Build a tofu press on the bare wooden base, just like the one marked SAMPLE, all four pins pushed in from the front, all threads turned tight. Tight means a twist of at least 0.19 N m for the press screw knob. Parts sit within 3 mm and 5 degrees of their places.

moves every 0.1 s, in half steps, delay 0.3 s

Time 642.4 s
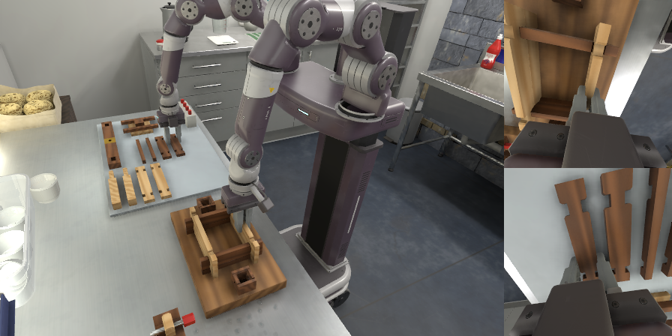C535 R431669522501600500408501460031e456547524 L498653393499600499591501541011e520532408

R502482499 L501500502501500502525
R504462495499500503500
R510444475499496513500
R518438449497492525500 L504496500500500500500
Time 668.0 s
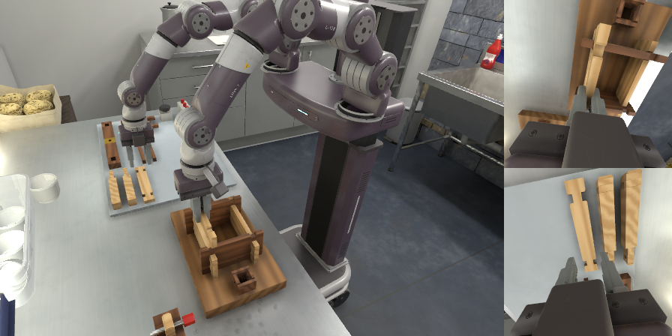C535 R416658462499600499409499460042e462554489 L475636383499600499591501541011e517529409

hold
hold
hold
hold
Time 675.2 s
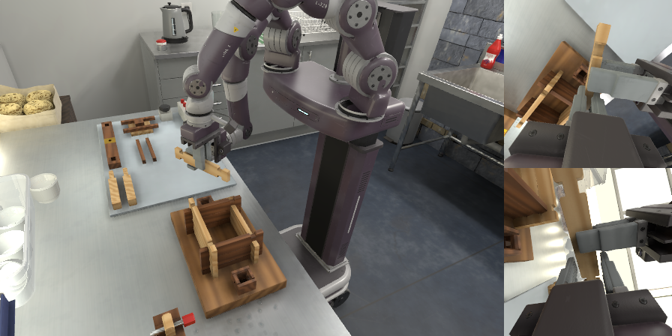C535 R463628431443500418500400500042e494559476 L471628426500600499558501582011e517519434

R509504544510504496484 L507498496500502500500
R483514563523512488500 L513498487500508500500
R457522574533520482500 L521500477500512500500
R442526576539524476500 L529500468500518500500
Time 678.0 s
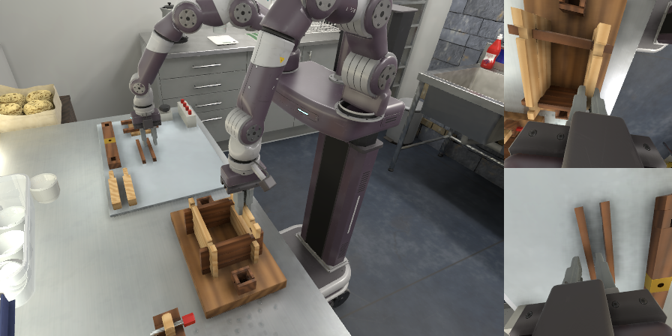C535 R412663507500600500409500460026e455551514 L498638394500600500591500541011e527520412

R502524499 L503518501
R500520500 L503518501
R500512500 L503516501
R503506501 L502514499
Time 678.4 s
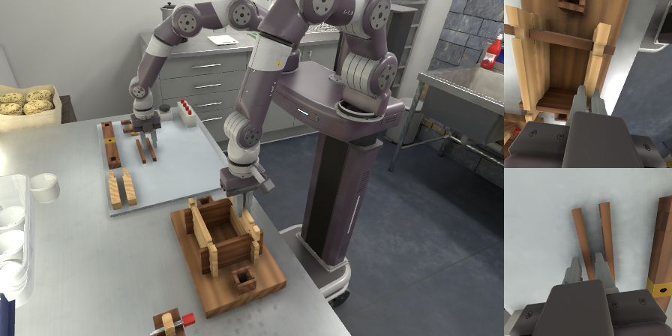C535 R412668506500600500409501460026e454555514 L498642394501600499591500541011e526523412

L502510499
L503504501
hold
hold
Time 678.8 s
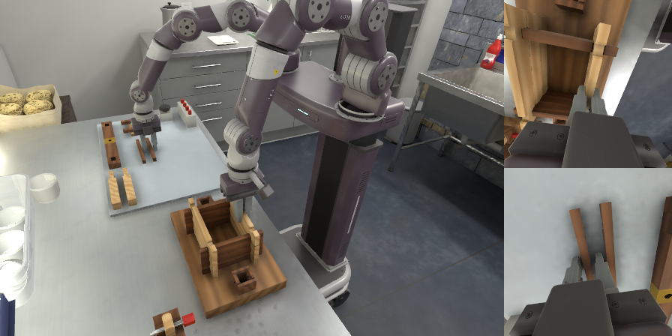C535 R412669506500600500409500460026e454557514 L498645393500600499591500541011e524525411

R503500501501500502474
hold
hold
hold
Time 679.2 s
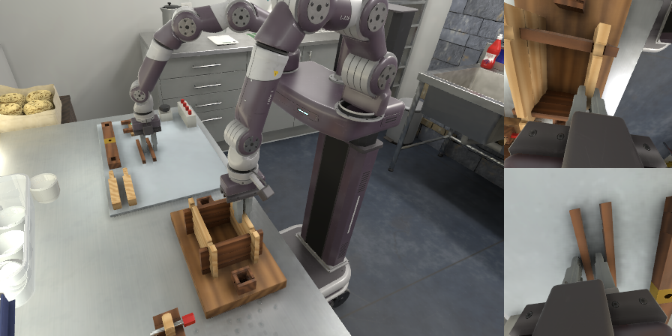C535 R412669506500600501409501460011e454557514 L498645394501600499591500541011e524525411

hold
hold
R502482499 L503500501501500502525
R503464501500502500500
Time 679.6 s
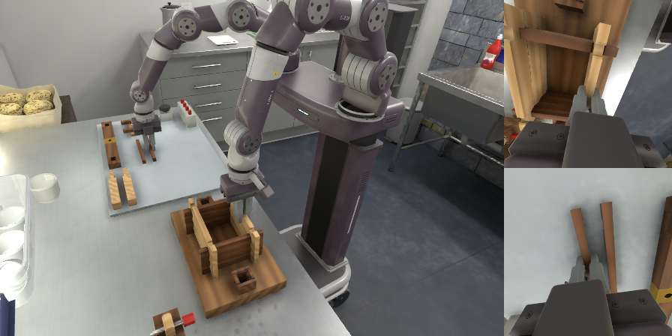C535 R412669506500600501409500460011e454557514 L498645393501600499591500541011e524525411

R503450501500516500500
R503448501500532500500 L502494499
R503458501499544498500 L502480499
R503470501497550499500 L503462501
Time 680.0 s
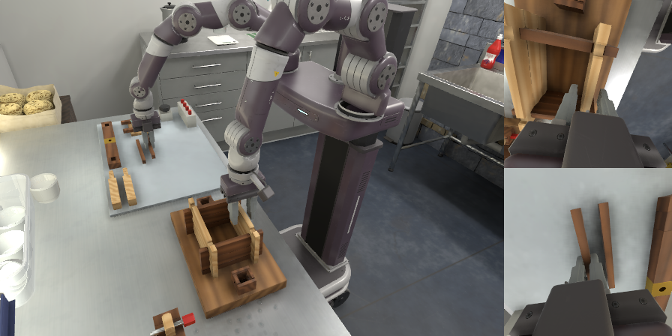C535 R412663506499600501407500464011e455551514 L498645394500600499591500541036e524525411

R503476501498552501500 L502440503504496502500
R503476501500554500500 L504426507509492506500
R503476501500554500500 L508428509520482513500
R502476499500552500500 L512438511531472519500
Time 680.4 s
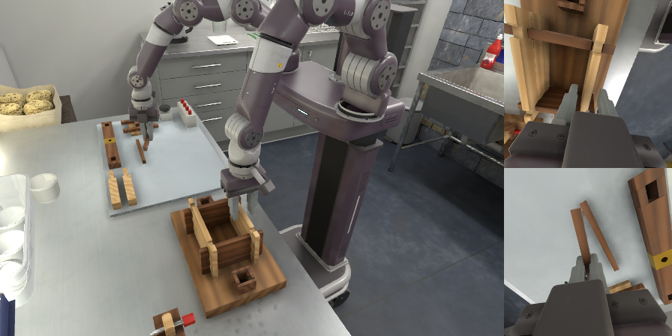C535 R412656506499600500400499500011e456545514 L498638394499600500591501542036e528520412

R502476499500552500500 L510444513535470523500
R502476499499552498500 L510446513534470524500
R503476501497552499500 L508446514533468527500
R503478501498552501500 L507446512531468528500
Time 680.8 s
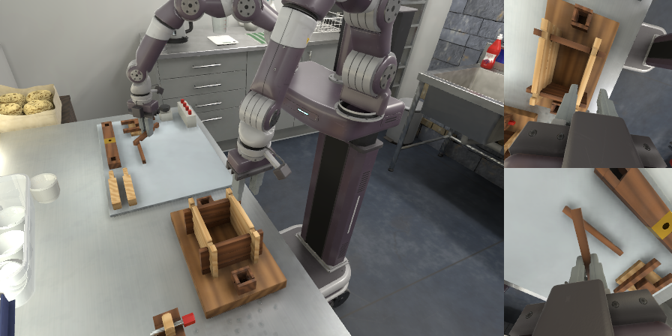C535 R412651506500600501408499539011e457541514 L500624396485597518582502557036e539511412

R503478501500554500500 L509444511531468528500
R502476499500554500500 L508446509529470527500
R503476501500552500500 L506456506522476524500
R503476501500552500500 L505468504516482518500
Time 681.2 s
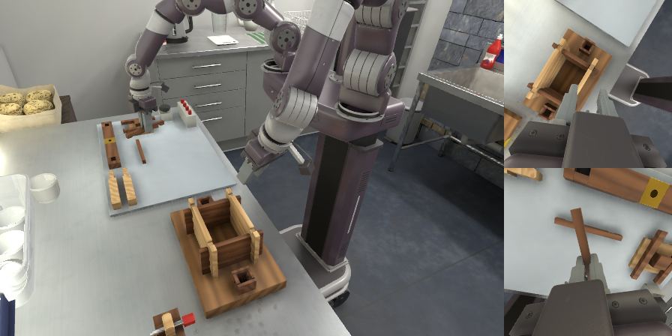C535 R412647506500600500431500572011e459538514 L502612399460586532565502576036e550506411

R500476500500554500500 L504482502509490511500
R500478500497554499500
R503476501497552499500
R503476501500552500500
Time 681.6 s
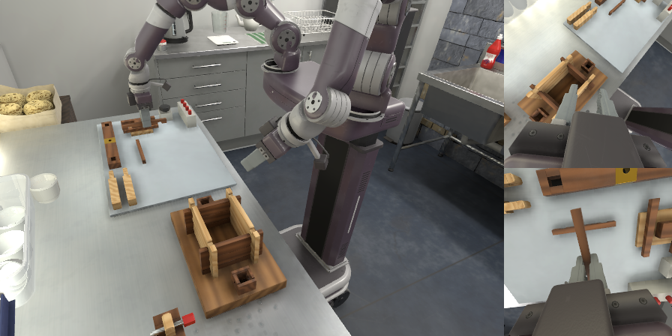C535 R412642506500600501465499593011e460534515 L503605399444575535554501584036e556505412

R503476501500552500500
R503476501500554500500
R501476502500554500500
R500478500500552500500
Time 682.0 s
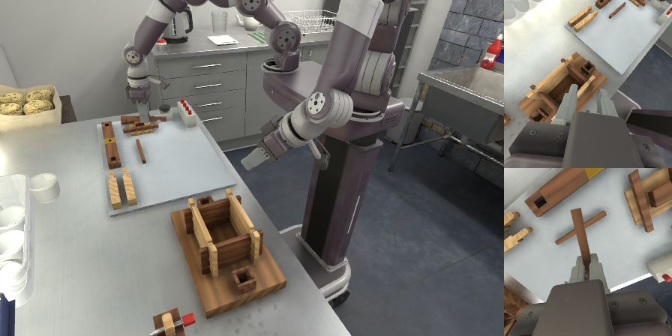C535 R412637506500600500504500600011e461531515 L503605399444575536554500584036e556505412

R502476499498552501500 L501498502
R503476501498552501500
R504482502500542500500
R503486501500530500500
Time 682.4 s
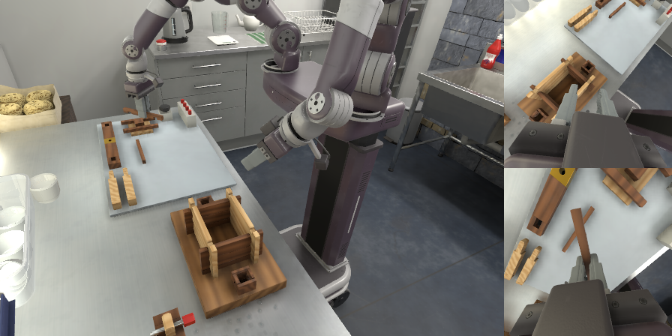C535 R412632506500600500543500590011e463528515 L502605399444575536554500584036e556505412

R500492500500516500500
hold
hold
R503498501
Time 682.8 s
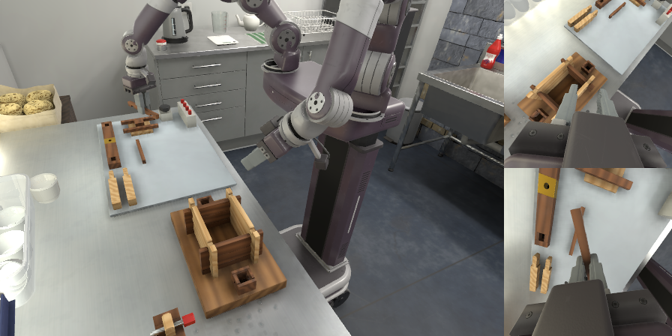C535 R412629506500600500563500578011e464526515 L503605399444575536554501584036e556505412

hold
hold
B500500502
B499499508
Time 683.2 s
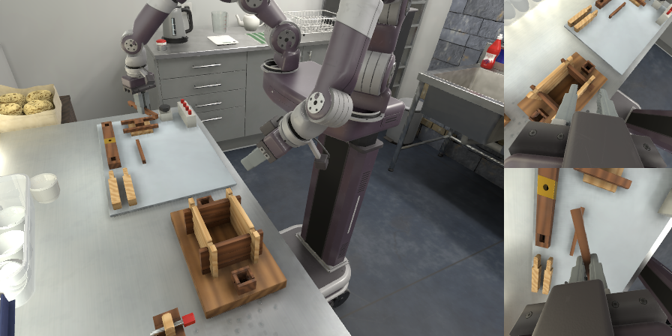C535 R412630506500600500563500578011e464526515 L502605399444575536554500584036e556505412

B497497517
B495496526
B494494535
B494493544
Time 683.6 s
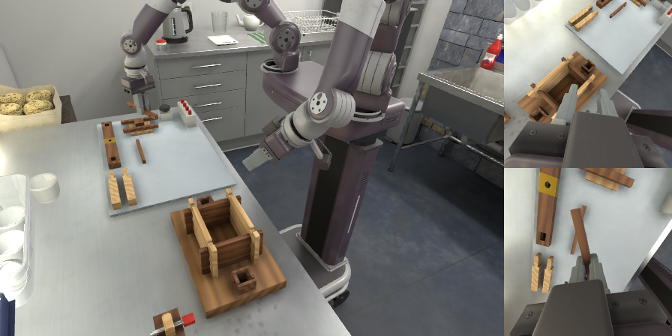C535 R412630503500600500561500579011e463526513 L505605398443575534552500585036e558505413

B493492551
B491491557
B490490564
B489489570
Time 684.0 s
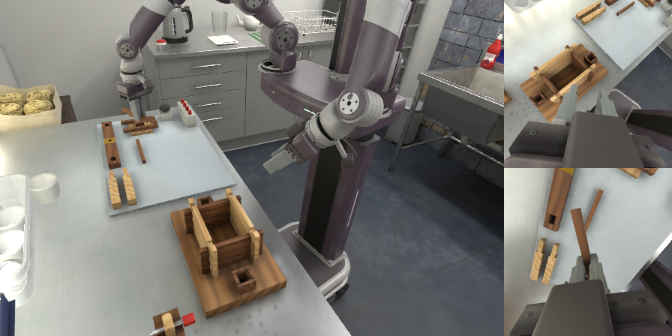C535 R413630487500600500551500586011e462526504 L518605396439575527541501591036e569505416

B489488574
B489488577
B488487580
B488487581
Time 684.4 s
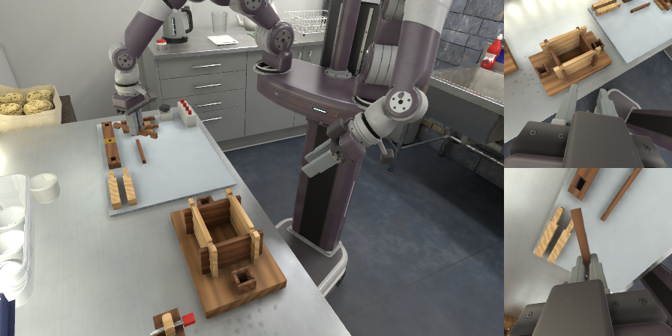C535 R418629462500600500532500595011e464526489 L541605394435575514521501598036e586505425

B488487583
B488487582
B488487580
B488488577
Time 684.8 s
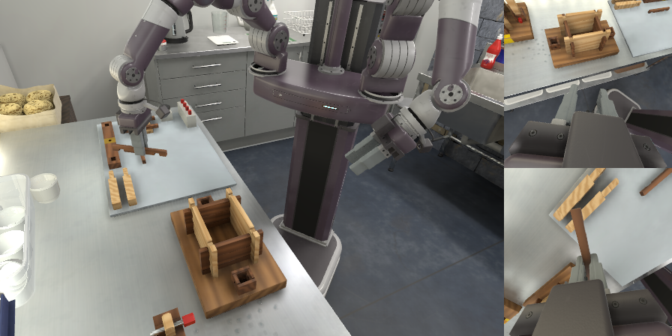C535 R431630435500600500508500600011e469526472 L567605399433575497497500600036e604505440

B489489573
B490489568
B491490563
B491491556
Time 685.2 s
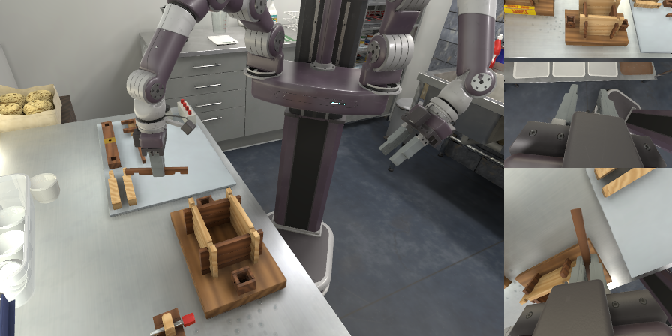C535 R450630413500600500484500599011e478526457 L590605409436575482474501596036e616505457

B492492549
B494494542
B495495534
B496496525
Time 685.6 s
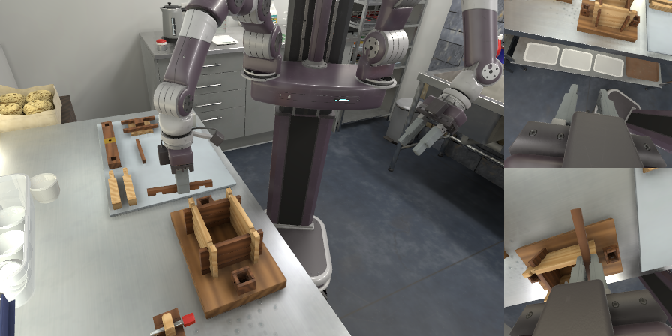C535 R467630399500600500467500594011e486526448 L605605420440575471457500590036e623505472

B497498516
hold
hold
hold
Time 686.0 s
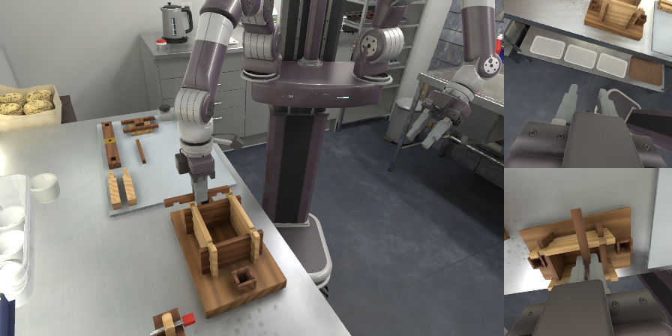C535 R475630394500600500460500592011e491526444 L612605426443575466450501587036e625505479

hold
hold
R513502490
R528508473
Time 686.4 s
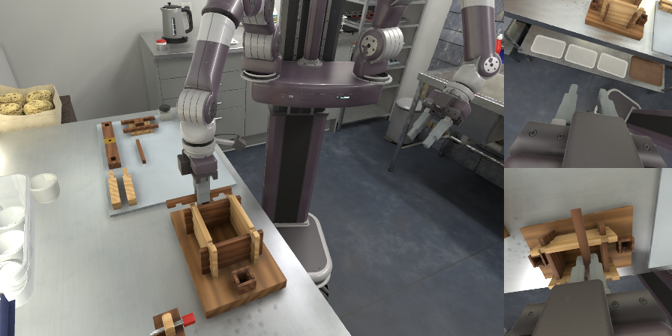C535 R476630394500600500460500591011e491526444 L612605426443575466450500587036e625505479

R543514456
R555518444497500499500
R559520440
R557518441496500498500
